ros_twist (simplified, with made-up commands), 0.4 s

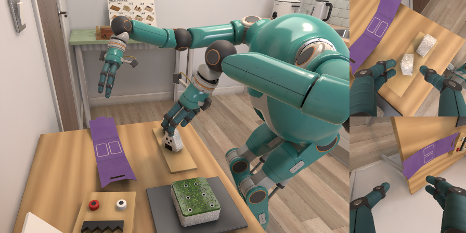R 707 75 103, 23 54 -81, -2 83 55, 76, tips 0 -47 145, 12 46 147, -12 46 147. L 494 280 86, 35 -22 -91, -74 -67 -12, 50, tips 0 34 145, 12 -33 147, -12 -33 147. Camera 597 863 448, -14 -86 -49, -99 14 5

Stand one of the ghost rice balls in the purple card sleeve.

right_twist: {linear: {x: 0.000, y: 0.000, z: 0.000}, angular: {x: 0.00, y: 0.00, z: 0.00}}
right_gripper: {position: 0.077}
right_thumb: {thumb_x: 0.000, thumb_y: 0.000, thumb_z: 0.000}
right_index: {index_x: 0.000, index_y: 0.000, index_z: 0.000}
right_middle: {middle_x: 0.000, middle_y: 0.000, middle_z: 0.000}
left_twist: {linear: {x: 0.017, y: -0.006, z: -0.080}, angular: {x: 0.00, y: 0.00, z: 0.05}}
left_gripper: {position: 0.049}
left_thumb: {thumb_x: 0.000, thumb_y: 0.000, thumb_z: 0.000}
left_index: {index_x: 0.000, index_y: 0.000, index_z: 0.000}
left_middle: {middle_x: 0.000, middle_y: 0.000, middle_z: 0.000}
